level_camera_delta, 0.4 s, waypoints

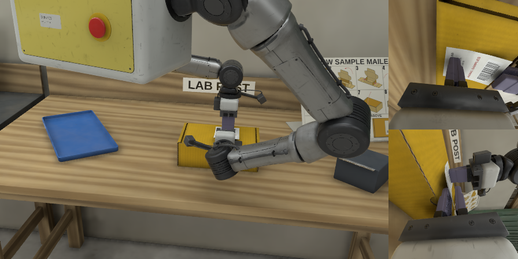R 105 510 1091, 12 7 99, 1 -100 7, 11. L 119 515 1188, 0 100 0, -12 0 -99, 0. Base. Camera 608, 1 41 91, 100 -2 0

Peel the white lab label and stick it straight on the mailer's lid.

R505487450500500499548 L500497500 B500500500
